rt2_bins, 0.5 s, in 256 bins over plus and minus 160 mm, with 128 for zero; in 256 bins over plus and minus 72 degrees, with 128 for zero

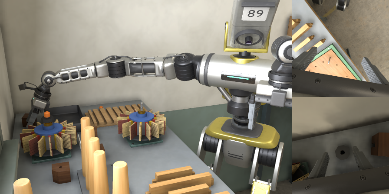R 372 -796 60, 37 -31 -88, -64 -77 0, 58. L 369 164 247, 0 0 -100, 0 100 0, 110. Base. Camera 1170 228 585, -82 -47 -32, -49 87 0

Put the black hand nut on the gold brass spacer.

0 129 125 100 128 128 129 121 128 128 128 128 128 128 0 128 128 128
